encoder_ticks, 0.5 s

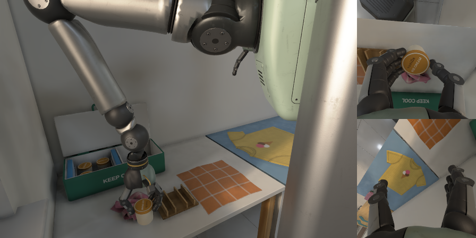R joints 132 -15 -131 72 -49 53 92, 552 104 460, 0 0 -100, 0 100 0, 126, tips 0 -75 145, 23 74 147, 0 74 147, -23 74 147. L joints 45 111 -130 131 -8 -26 31, 43 451 109, -1 0 -100, -64 77 1, 55, tips 0 35 145, 23 -30 146, 0 -38 147, -23 -31 146. Torso joints 886. Base. Camera -415 216 573, 92 22 -34, 22 -97 -3
3549,1874,560,2868,1490,2656,3100,126,0,-75,145,23,74,147,0,74,147,-23,74,147,2556,3305,574,3537,1955,1748,2396,55,0,35,145,23,-30,146,0,-38,147,-23,-31,146,886,0,0,2048

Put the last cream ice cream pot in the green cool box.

3546,1870,558,2862,1491,2658,3099,126,0,-75,145,23,74,147,0,74,147,-23,74,147,2512,3473,839,3552,1731,1952,2384,40,0,26,143,23,-27,146,0,-28,146,-23,-28,145,887,0,0,2048
